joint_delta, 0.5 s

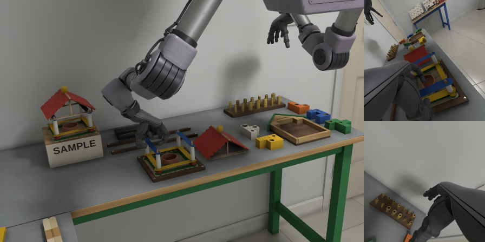R joints 14 -3 117 -3 -94 -1, 511 -259 317, 0 0 -100, 100 0 0, 96, tips 15 -12 123, 26 105 124, 5 106 125, -16 106 122, -40 102 103. L joints -15 40 96 74 -78 -83, 277 400 83, -10 4 -99, -15 99 5, 23, tips 15 -20 109, 23 -72 110, 5 -43 73, -11 -40 65, -27 -37 59. Torso joints 638. Base. Camera -826 727 628, 86 -34 -37, -39 -92 -5

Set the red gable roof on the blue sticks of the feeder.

R500501500501500500500 L480501585489495558501t500500500i500500500m500500501r500500500l500500500 B500500500
